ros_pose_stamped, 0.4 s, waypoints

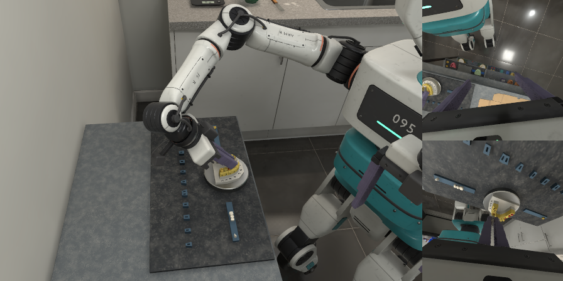R 398 -232 953, -63 8 -77, -13 -99 0, 8. L 322 137 1094, 0 0 -100, 0 100 0, 128. Camera 746 226 1584, -38 -61 -70, -86 51 3
right_pose: {position: {x: 0.3985, y: -0.2315, z: 0.9532}, orientation: {x: -0.938, y: 0.063, z: 0.340, w: 0.021}}
right_gripper: {position: 0.0078}
left_pose: {position: {x: 0.3220, y: 0.1366, z: 1.0937}, orientation: {x: 0.000, y: 1.000, z: 0.000, w: 0.000}}
left_gripper: {position: 0.1280}

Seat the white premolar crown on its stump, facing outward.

right_pose: {position: {x: 0.3998, y: -0.2329, z: 0.9458}, orientation: {x: -0.938, y: 0.063, z: 0.340, w: 0.021}}
right_gripper: {position: 0.0003}
left_pose: {position: {x: 0.3221, y: 0.1366, z: 1.0937}, orientation: {x: 0.000, y: 1.000, z: 0.000, w: 0.000}}
